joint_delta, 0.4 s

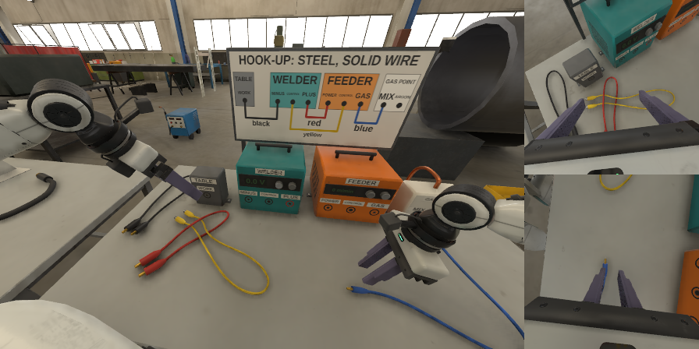R joints 99 36 -109 99 104 -65 -48, 465 -104 76, -2 23 -97, 96 27 5, 29. L joints 98 100 -75 129 93 -82 22, 389 399 237, 47 -7 -88, -15 -99 0, 128. Torso joints 360. Base. Head 26 35. Camera 150 38 527, 74 36 -57, 43 -90 0

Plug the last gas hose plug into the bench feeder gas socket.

R491472510497518467455500 B500500500
